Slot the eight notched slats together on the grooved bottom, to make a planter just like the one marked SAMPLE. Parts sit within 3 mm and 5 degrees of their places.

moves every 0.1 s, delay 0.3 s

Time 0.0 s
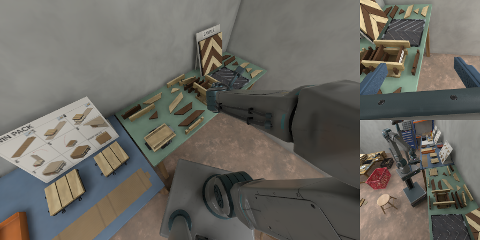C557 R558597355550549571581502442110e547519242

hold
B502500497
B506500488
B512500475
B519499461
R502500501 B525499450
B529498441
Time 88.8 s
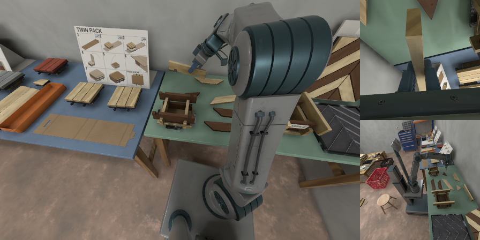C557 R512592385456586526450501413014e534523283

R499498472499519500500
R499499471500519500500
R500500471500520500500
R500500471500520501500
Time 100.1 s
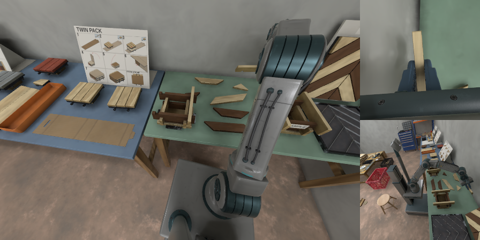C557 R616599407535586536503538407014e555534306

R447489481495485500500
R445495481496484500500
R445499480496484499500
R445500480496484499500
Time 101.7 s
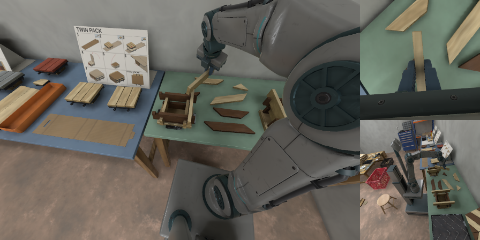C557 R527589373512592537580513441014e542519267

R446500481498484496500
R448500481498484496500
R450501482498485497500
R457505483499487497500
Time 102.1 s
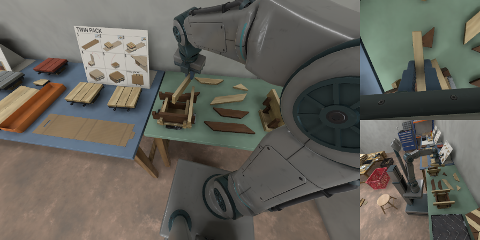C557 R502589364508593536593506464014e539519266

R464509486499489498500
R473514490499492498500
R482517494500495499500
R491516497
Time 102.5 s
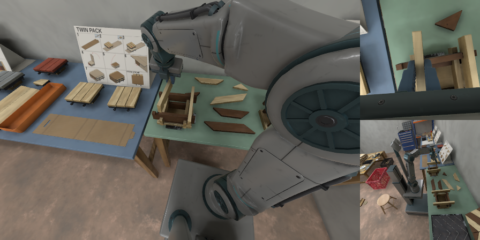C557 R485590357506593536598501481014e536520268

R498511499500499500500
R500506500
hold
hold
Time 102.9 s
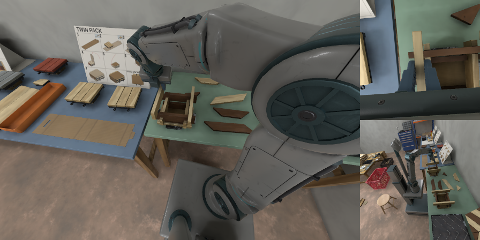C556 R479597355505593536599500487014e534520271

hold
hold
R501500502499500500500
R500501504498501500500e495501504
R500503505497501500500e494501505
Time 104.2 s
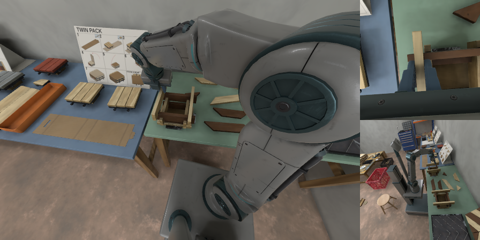C557 R478601356505594533599499486014e532521273

R500505500
R500505500
R500504500
R500504500
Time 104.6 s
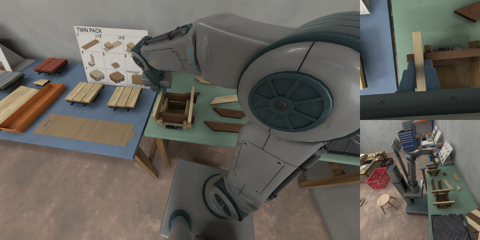C557 R478603356505594533599499486014e531521274

R500505500
R500504500
R500504499
hold
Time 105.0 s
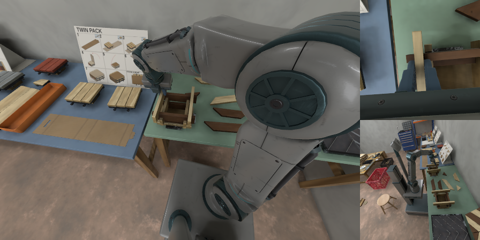C556 R478605356505594533599499486014e531521274

hold
R500503500499500500512
R500501500499500500520
R500500500500500500500
R501497499
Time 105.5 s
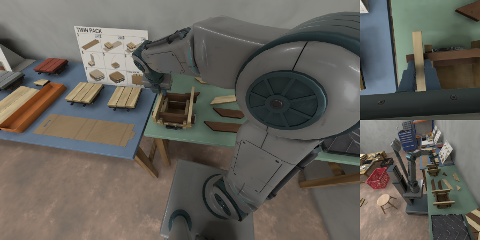C556 R478605356505594533599500486014e531522274

R500493499
R500486499
R500475497
R500466495500500500526
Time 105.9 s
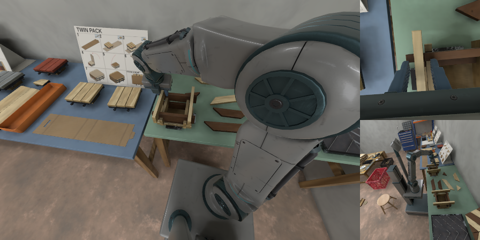C557 R478604356505594533599499486034e531521274

R499460494
R499460494500500500540
R500465495500500500540
R500473496500500500522
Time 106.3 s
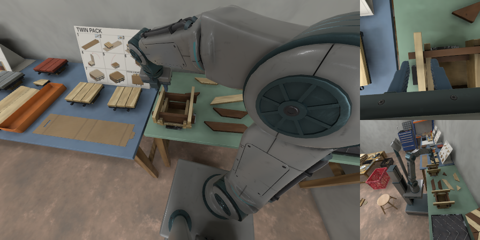C557 R478594354505594533599499487059e533520270

R500483498
R500491499
R500496500
hold
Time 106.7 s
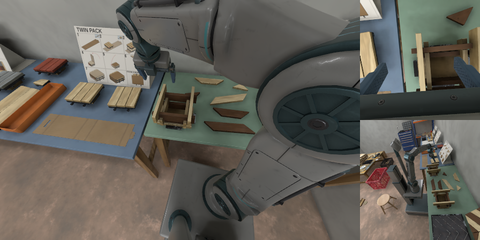C556 R478579352505594533599500487110e535520268

hold
hold
hold
hold
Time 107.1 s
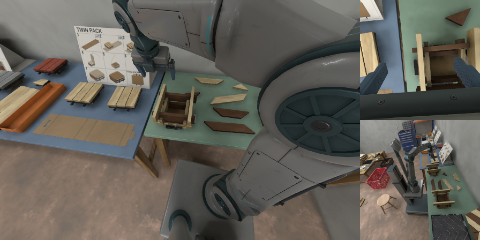C557 R478578352505594533599500487110e535520268

hold
hold
hold
hold
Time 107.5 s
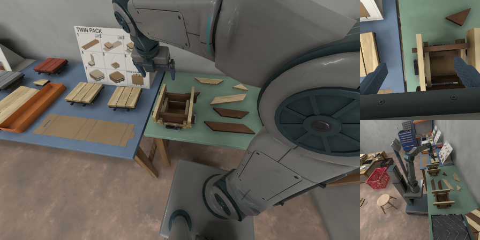C557 R478579352505594533599500487110e535520268

hold
hold
hold
hold
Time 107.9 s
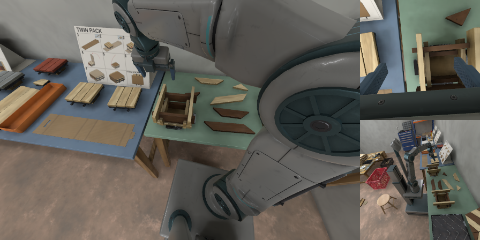C557 R478579352505594533599500487110e535520268

done
